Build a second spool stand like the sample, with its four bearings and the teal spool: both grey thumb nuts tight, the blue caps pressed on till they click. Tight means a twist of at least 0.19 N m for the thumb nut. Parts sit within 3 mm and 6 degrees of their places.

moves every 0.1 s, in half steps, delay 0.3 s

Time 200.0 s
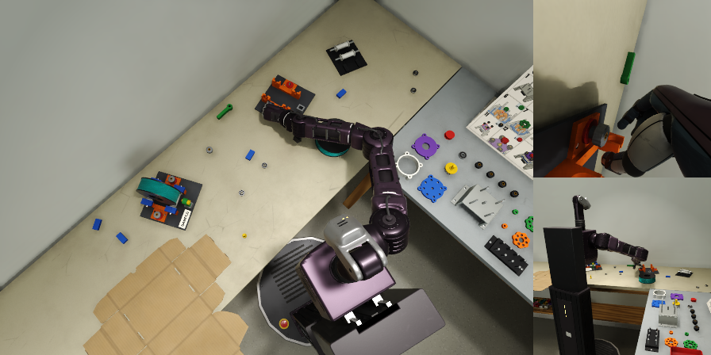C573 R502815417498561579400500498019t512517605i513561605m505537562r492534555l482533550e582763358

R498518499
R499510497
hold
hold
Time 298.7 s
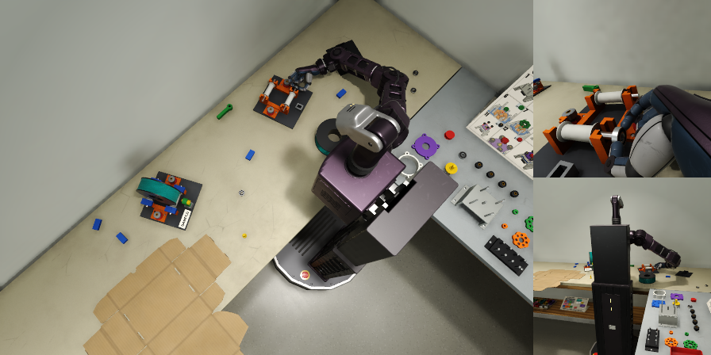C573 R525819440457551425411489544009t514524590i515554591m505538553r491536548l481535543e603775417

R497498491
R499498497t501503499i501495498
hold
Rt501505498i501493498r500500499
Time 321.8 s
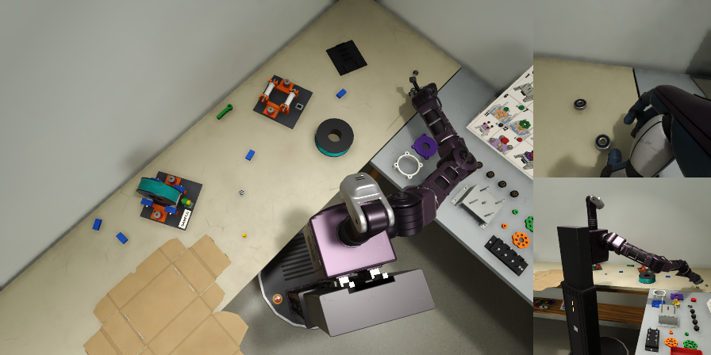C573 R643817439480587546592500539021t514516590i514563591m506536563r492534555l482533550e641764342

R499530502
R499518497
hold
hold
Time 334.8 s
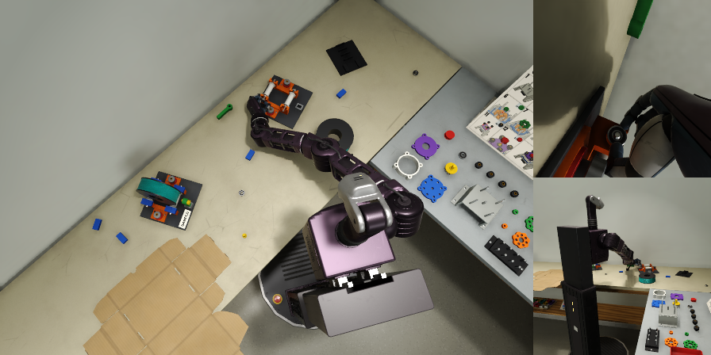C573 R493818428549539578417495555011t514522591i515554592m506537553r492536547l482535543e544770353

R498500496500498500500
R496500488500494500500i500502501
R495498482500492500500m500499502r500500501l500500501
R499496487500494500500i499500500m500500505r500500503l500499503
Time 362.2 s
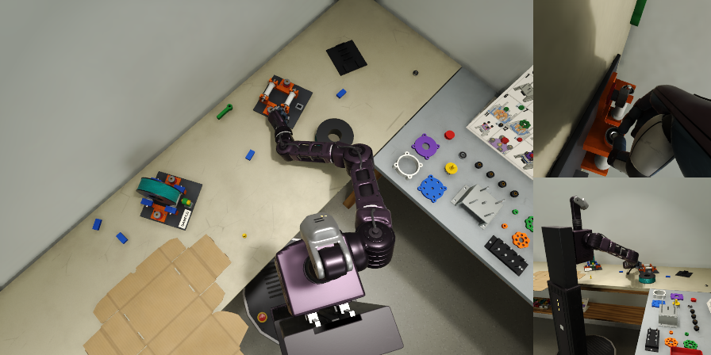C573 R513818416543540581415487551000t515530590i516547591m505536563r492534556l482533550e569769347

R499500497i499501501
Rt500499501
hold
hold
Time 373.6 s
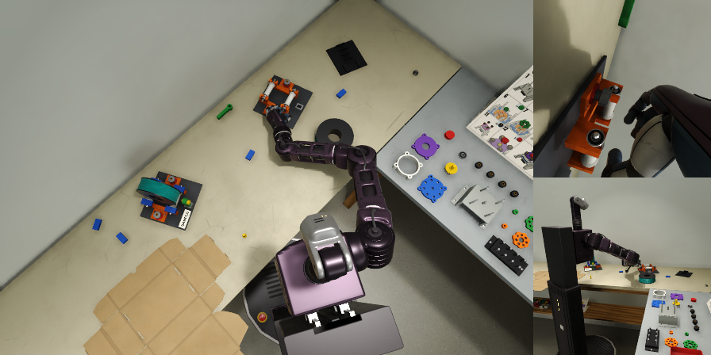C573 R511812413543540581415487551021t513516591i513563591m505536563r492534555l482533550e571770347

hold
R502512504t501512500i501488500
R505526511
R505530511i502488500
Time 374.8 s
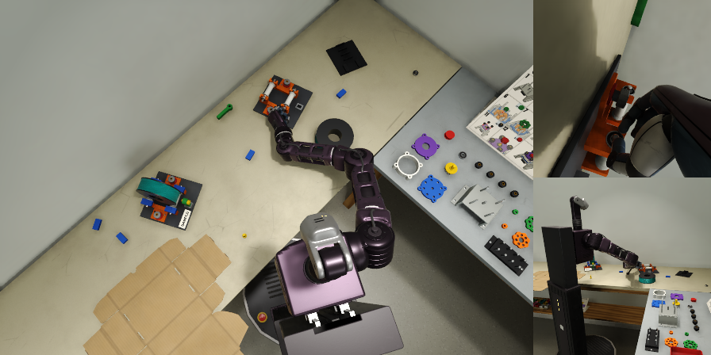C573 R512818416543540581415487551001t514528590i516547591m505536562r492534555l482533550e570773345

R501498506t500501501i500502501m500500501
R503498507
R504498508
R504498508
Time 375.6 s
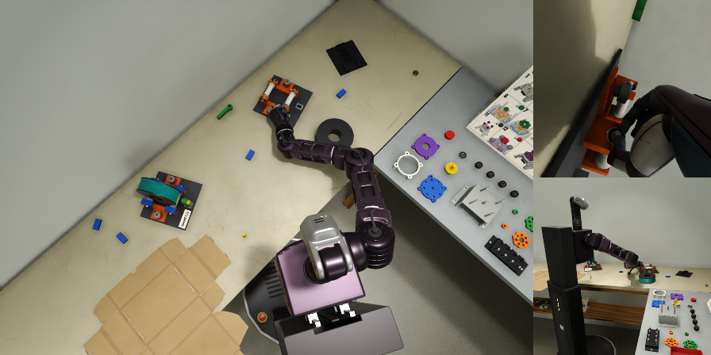C573 R513818418543540581415487551000t515531590i516547591m506536563r492534555l482533550e570772345

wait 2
R500498500500508500500
R501498503499520502500
R501498503
R502498501501494498500
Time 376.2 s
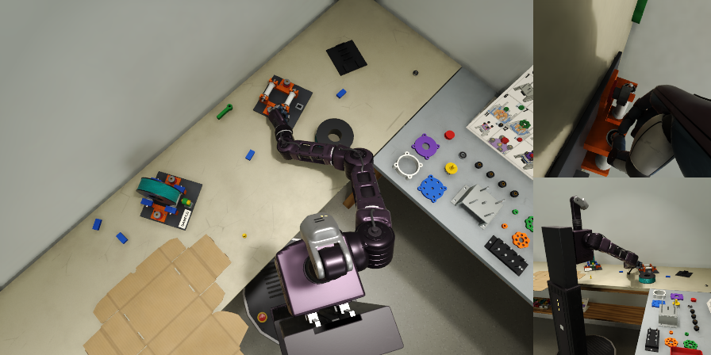C573 R513818417543540581415487551000t515531591i516548592m506536563r492534555l482533550e569773345

R503498502504474498500
R503498502504468498500
R502500501
R499500502500506500500t499500500
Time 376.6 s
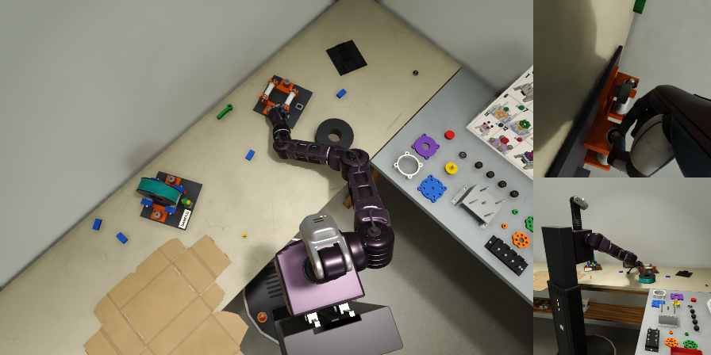C573 R513818418549540577419487558000t515531591i516548592m506536563r492534555l482533550e567773345

R498500503496524502500
R498500503496532502500
R501500503i499501501
R503500502501496498500i499502501
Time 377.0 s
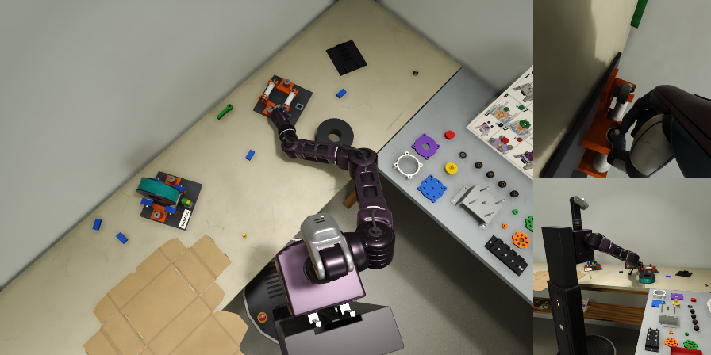C573 R513817418539538584412487546000t515531590i516548591m506536563r492534555l482533550e572772345

R503500502504476498500
R505498503504468498500i499503502
R503498502t500500501
R501498503500506500500
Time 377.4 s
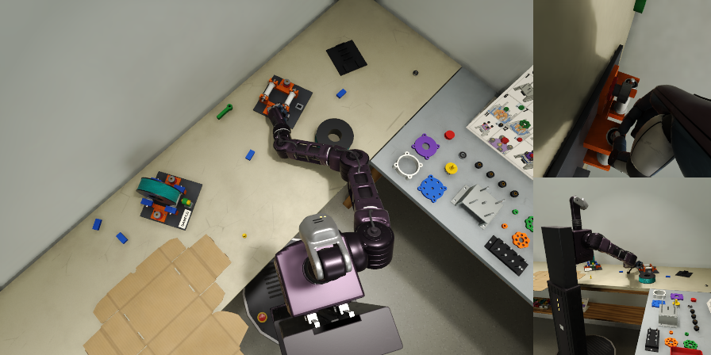C573 R513818418549540577419487558000t514530590i516546591m506536563r492534555l482533550e567774345

R499500504499518502500
hold
Ri499503502
R502500504500502500500
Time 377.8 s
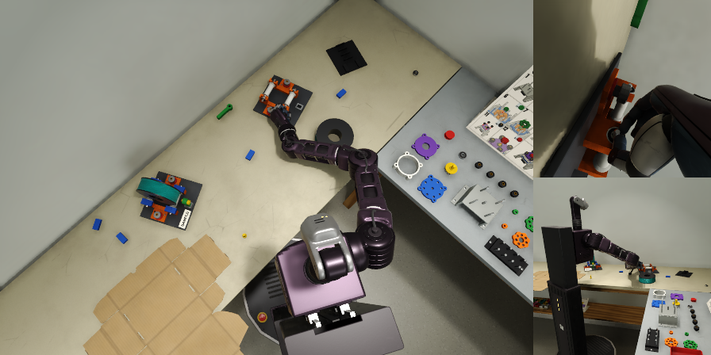C573 R514817418537538585411488544000t515532590i515548592m506536563r492534555l482533550e572773345

hold
hold
R504500505498502499500t500499501
R506500506i499504502
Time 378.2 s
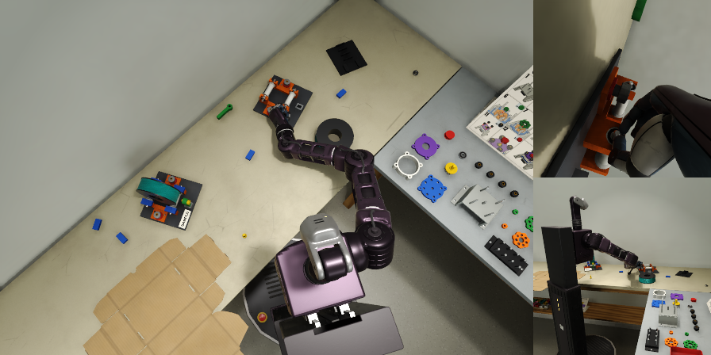C573 R513818418542539582415487551000t514531590i515547591m506536563r492534555l482533550e570773345

hold
hold
R497492493t499486501i497517501
R489482481t499482500i496522500
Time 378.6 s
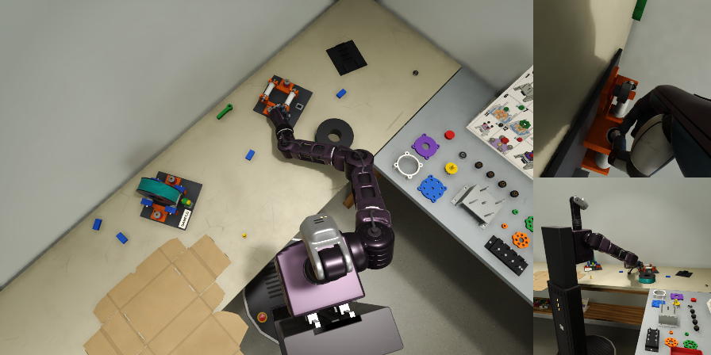C573 R513818418543540581415488551000t514531590i515547591m506536563r492534555l482533550e570773345

R485468476t499482500i497523500
R488464478t499494499i499505499
R494474487i501496500
Rt500503500i501493500
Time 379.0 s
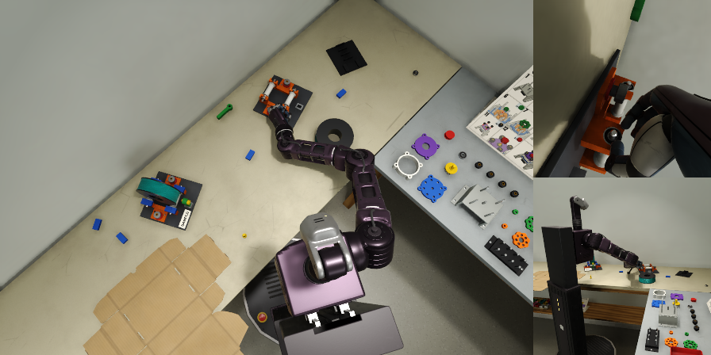C573 R513816417544540581415488552014t514521591i514560592m506536563r492534555l482533550e570773345

R498498499
hold
hold
R499478497
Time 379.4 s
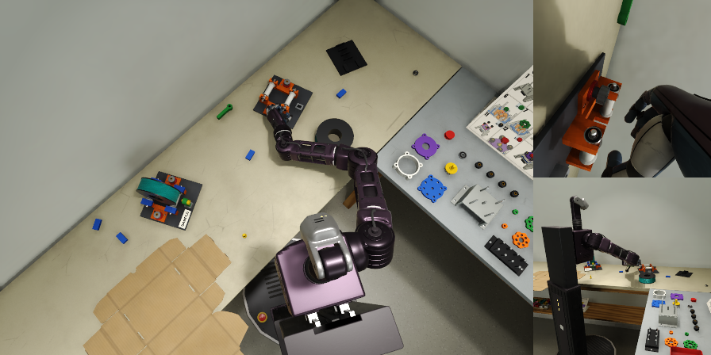C573 R512811414544540581415488552023t513515590i513564592m506536563r492534555l482533550e572772346

R499456497
R498444499e512470515
R497448498
R498466499
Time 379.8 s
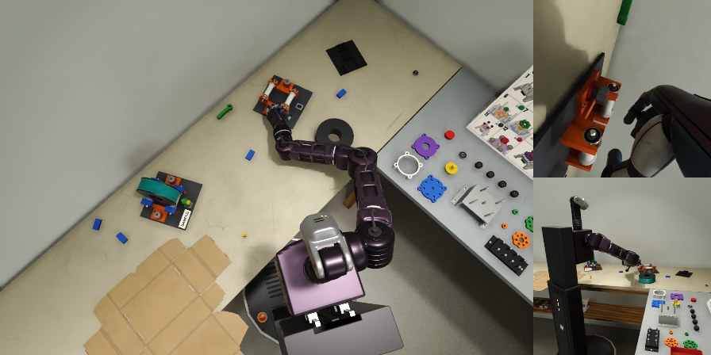C573 R512811414544540581415488552021t513516591i514563592m506536563r492534555l482533550e572771346

hold
hold
hold
R498498496 B501497502
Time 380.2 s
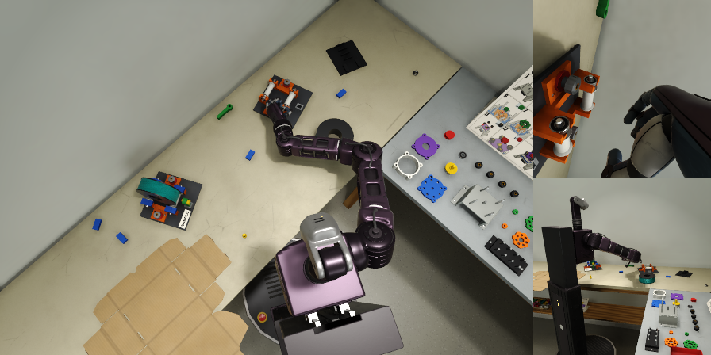C573 R511801414544540581415488552021t513516591i514563592m506536563r492534555l482533550e574766348

B502489507
B505476515
B508464524
B510454530
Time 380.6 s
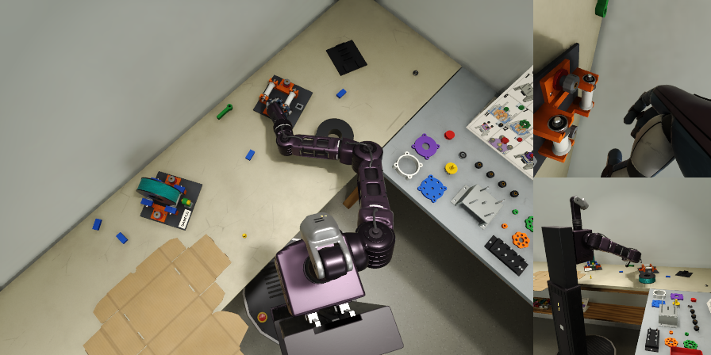C573 R512800414544540581415488552021t513516591i514563592m506536563r492534555l482533550e575766349

R505502503 B512448534
B513444537
B514442538
B513444537
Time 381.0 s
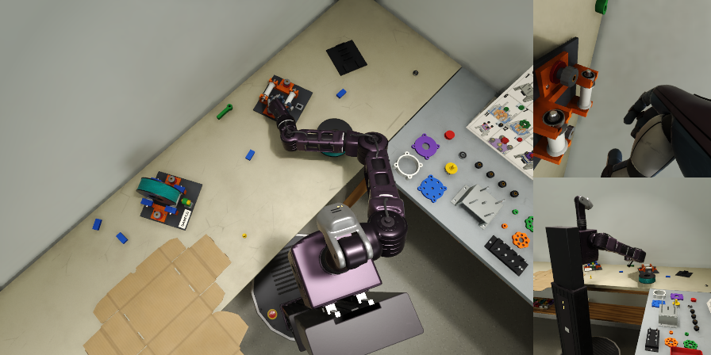C573 R513800418539540583413488547021t513516591i514563592m506536563r492534555l482533550e581766358

B512449534
B510457528
B507467522
B505478515
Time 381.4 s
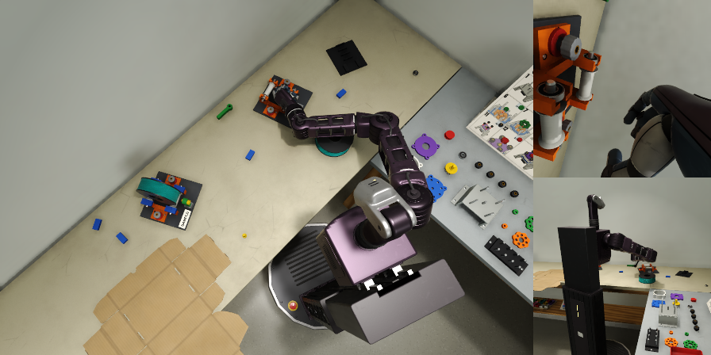C573 R517800428530540587408488537021t513516591i514563592m506536563r492534555l482533550e590766376

hold
hold
hold
hold
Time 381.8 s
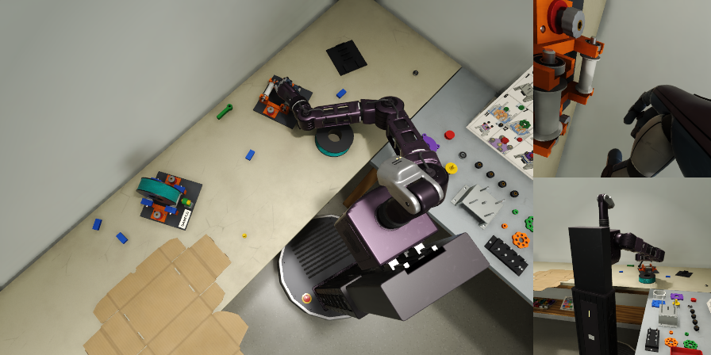C573 R518800436522540589405488529021t513516591i514563592m506536563r492534555l482533550e594766387

hold
hold
hold
hold
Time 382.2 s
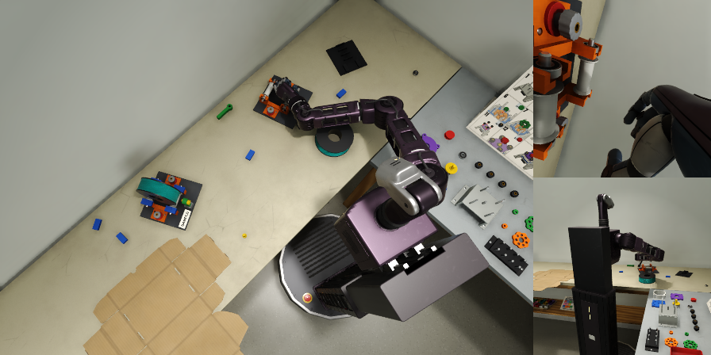C573 R517800435522540589405488529021t513516591i514563592m506536563r492534555l482533550e595766387

hold
hold
R527500510496506502500
R554504526494512506500
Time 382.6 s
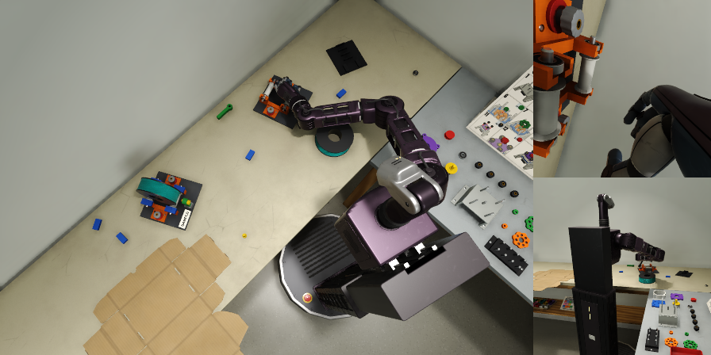C573 R518800436522540589405488529021t513516591i514563592m506536563r492534555l482533550e595766387

R578506537490518508500
R588506541489520509500
R593506544487522508500e560486504
R593506547487522508500e557482504
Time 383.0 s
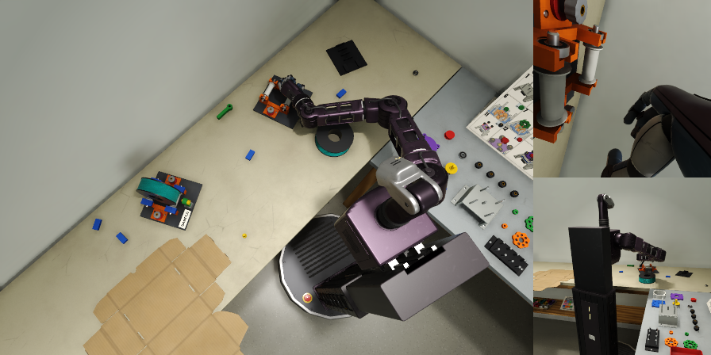C573 R521800437524542588406487532021t513516591i514563592m506536563r492534555l482533550e599766388

R593506547487522508500e555484500
R596506547489522509500e554486498
R595506546489522509500
R595506546487522508500
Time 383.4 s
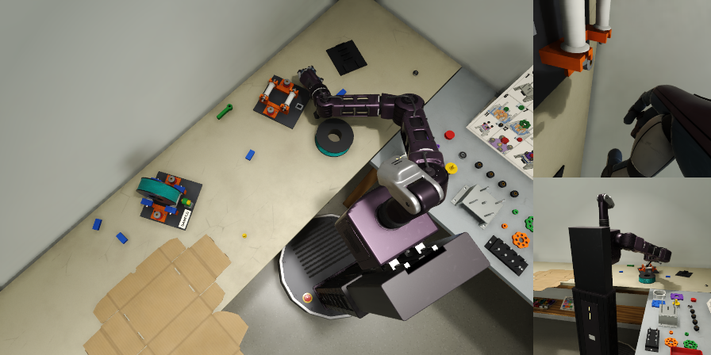C573 R540802446534550580413485546021t513516591i514563592m506536563r492534555l482533550e611764388

R596506544487522508500
R599506539487522508500
R600506530487522508500
R602506524487522508500e544480491
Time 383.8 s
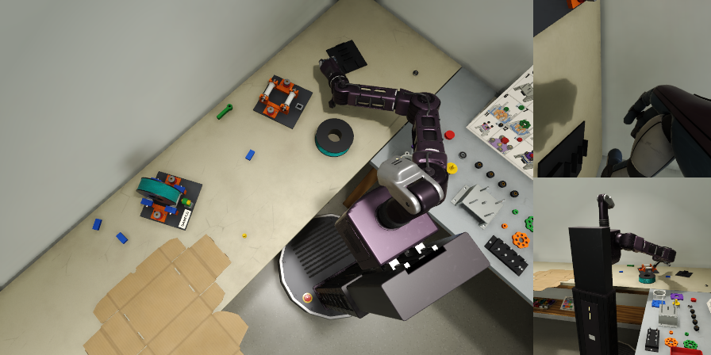C573 R563805457542561567424484562021t513516591i514563592m506536563r492534555l482533550e621761388

R605506514487522508500e548476489
R605504507489522509500e550478485
R606506503489522509500
R606506503487522508500
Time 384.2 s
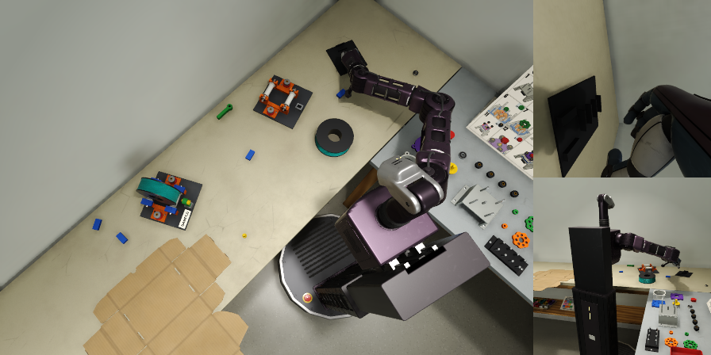C573 R584807464548569554435486575021t513516591i514563592m506536563r492534555l482533550e630758386

R607506501487522508500
R607508501486522510500
R604508499487522508500
R600506501487522508500
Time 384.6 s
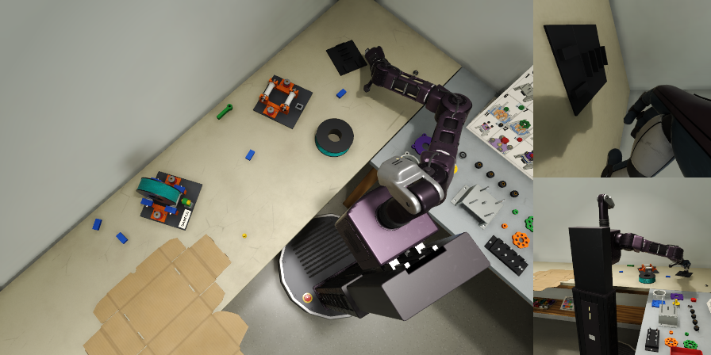C573 R606809466551577540449490585021t513516591i514563592m506536563r492534555l482533550e640754382

R591504500490520508500
R581504501491516506500
R568504499492514504500
R555502500492512504500
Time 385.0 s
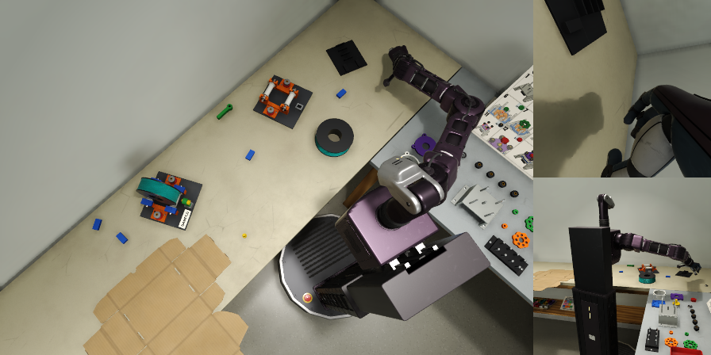C573 R628811466550583524464495593021t513516591i514563592m506536563r492534555l482533550e647751379

R530500498
hold
R499498497
hold
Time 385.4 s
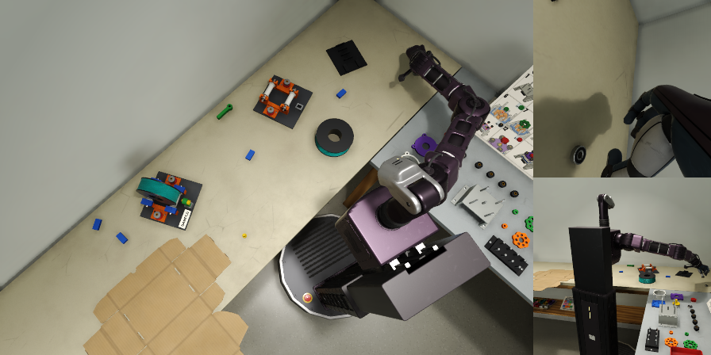C573 R643812466549586513474500596021t513516591i514563592m506536563r492534555l482533550e649750378

hold
R510520492
R519542489500502500500
R519552489
R513548492e488516504
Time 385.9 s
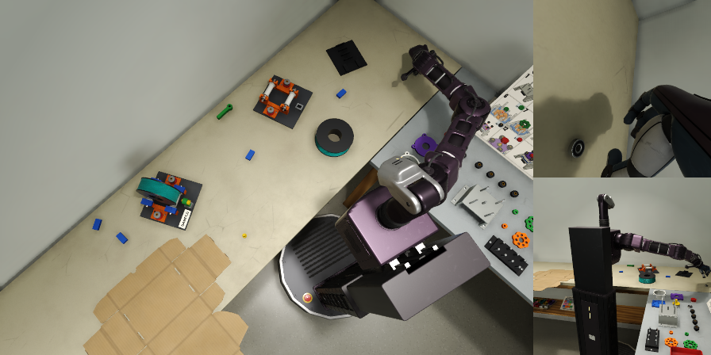C573 R644812466548587513474500597021t513516591i514563592m506536563r492534555l482533550e649750378

R504542493
R499534497
R499520497
hold
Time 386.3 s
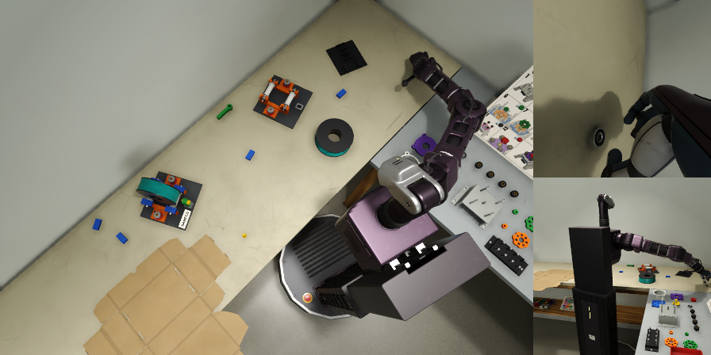C573 R648820464548587512475500597021t513516591i514563592m506536563r492534555l482533550e648753378

hold
hold
hold
hold
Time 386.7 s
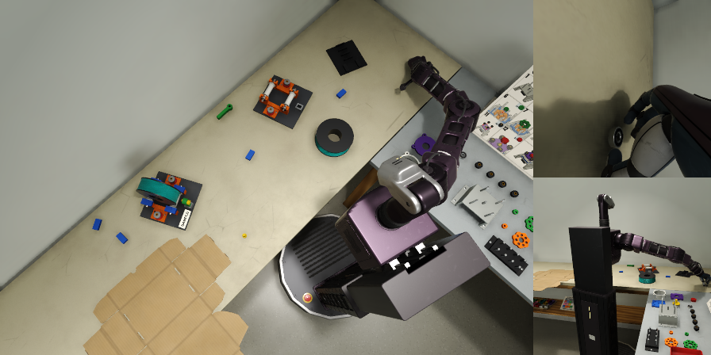C573 R648827464548587512475500597021t513516591i514563592m506536563r492534555l482533550e646756378

R498496499
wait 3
R499500497
R499506497
R499510497
R498510499
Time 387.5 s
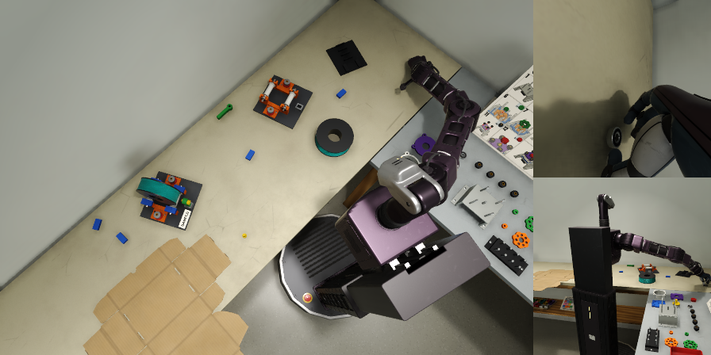C573 R648826464548587512475500597021t513516591i514563592m506536563r492534555l482533550e646755378

R497508498
R499498497t500498500i500498500
Rt500504499i501492498m500500498r500500499l501500499
R498498499t501510497i502487495m500500497r500500497l501500498
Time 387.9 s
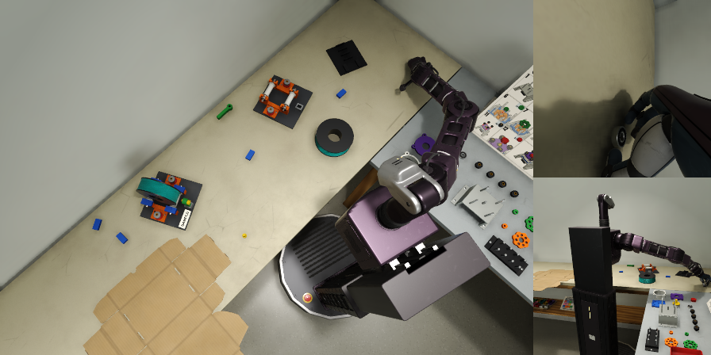C573 R649828464548587512475500597021t513516591i514563591m506536563r492534555l482533550e645756379

Rt501515496i502487495
Rt501513496i501492497m500500497l501500498
Rt501511497i501491498m500500497r500500498l500500498
Rt501509497r500500498
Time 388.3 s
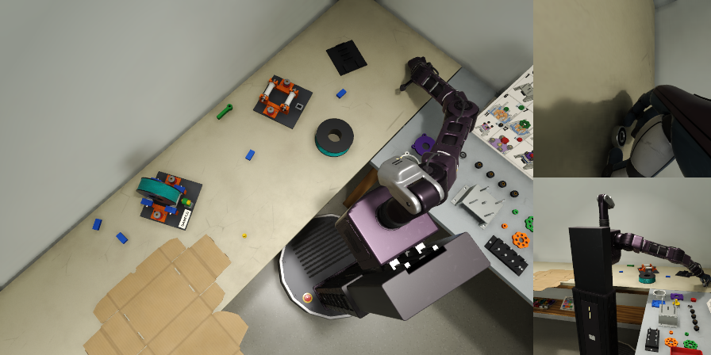C573 R649828464548587512475500597014t513520590i515556589m506536561r492534554l482533549e645756378

Rt501503499i501494499m500500497r500500498l500500498
R499502497t501501499i501497499r500500498
Rt501502498i501496498m500500497r500500498l500501498
Rt500504498i501495498r500500498
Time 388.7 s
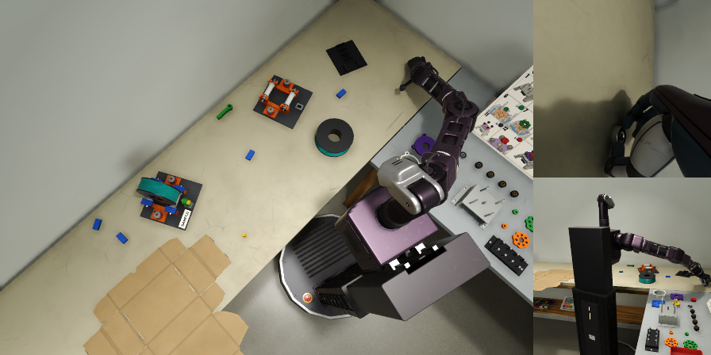C573 R648828464548587512475500597009t514524590i515554590m506536558r492534551l482533546e645756379

R497500498i501493497m500500498r500501498l500501498
Rt500505498m500501498
Rt500506498i501492497l500501499
R499500497t501508497i502489496m500501499r500501499
hold
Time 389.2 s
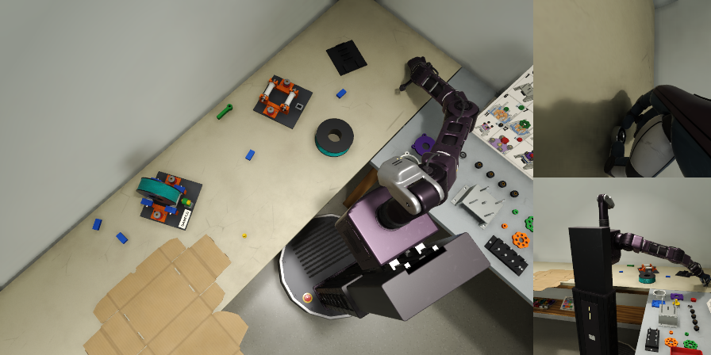C573 R648828464548587512475500597009t514524590i515554590m506536554r492534548l482534543e645756378

hold
R499502497
Rt501509496r499501500
hold
hold
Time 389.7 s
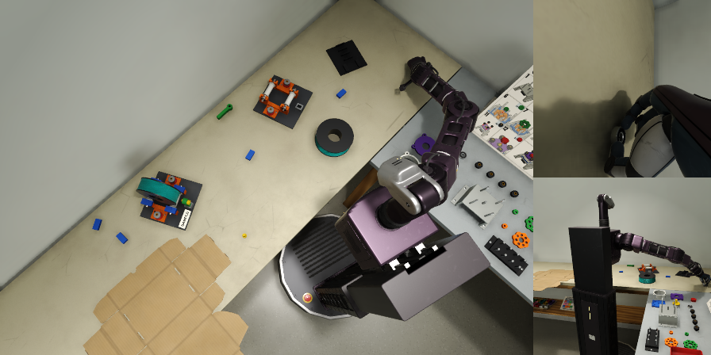C573 R648827464548587512475500597009t514524590i515553591m506538553r492535547l482535543e645756378

R499472497
R498444496499500502500
R486436488495498511500
R469452477487498523500t501507497i501491495
R463468473485498531500t501509497i501490495
R459482471482498534500t501509496
